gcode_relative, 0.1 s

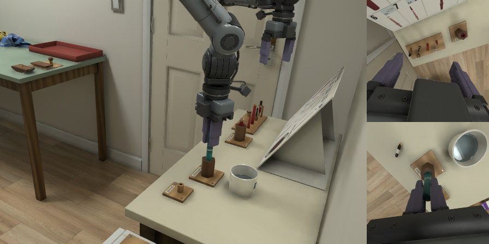R 370 -113 118, 0 0 -100, 99 11 0, 15. L 205 246 273, 0 0 -100, 0 -100 0, 94. Base. Camera 992 -581 518, -78 47 -41, 50 87 6

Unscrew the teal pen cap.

T1 G91 G1 X0.0 Y0.0 Z0.0 A0.0 B0.0 C0.0 S30.2
